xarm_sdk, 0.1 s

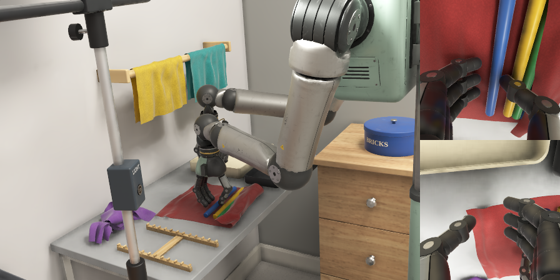R 613 -107 836, 5 1 -100, -100 0 -5, 36, tips 0 -28 145, 23 26 147, 0 26 147, -23 26 147. L 508 41 785, 0 0 -100, -99 -12 0, 24, tips 0 22 145, 23 -20 147, 0 -20 146, -23 -20 147. Base. Camera -245 1092 1393, 55 -78 -31, -83 -55 -9
right.set_servo_cartesian([612.8, -106.5, 836.1, -176.8, 0.7, -90.0])
right.set_gripper_position(244)
right.move_thumb(0.0, -27.9, 145.0)
right.move_index(23.0, 25.9, 146.8)
right.move_middle(0.0, 25.9, 146.7)
right.move_ring(-23.0, 26.2, 146.7)
left.set_servo_cartesian([508.0, 41.3, 784.8, -180.0, 0.0, -82.9])
left.set_gripper_position(161)
left.move_thumb(0.0, 21.8, 144.9)
left.move_index(23.0, -19.6, 146.7)
left.move_middle(0.0, -19.9, 146.4)
left.move_ring(-23.0, -20.0, 146.7)
base.move(0.0, 0.0, 0.0)

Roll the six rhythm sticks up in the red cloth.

right.set_servo_cartesian([613.0, -106.5, 836.1, -176.9, 0.8, -90.0])
right.set_gripper_position(243)
right.move_thumb(0.0, -28.0, 145.0)
right.move_index(23.0, 26.4, 146.7)
right.move_middle(0.0, 26.1, 146.6)
right.move_ring(-23.0, 26.3, 146.6)
left.set_servo_cartesian([510.8, 41.6, 783.6, -179.9, 0.0, -82.9])
left.set_gripper_position(163)
left.move_thumb(0.0, 21.6, 144.9)
left.move_index(23.0, -19.1, 146.8)
left.move_middle(0.0, -19.2, 146.2)
left.move_ring(-23.0, -19.7, 146.7)
base.move(-0.1, 0.1, 0.0)
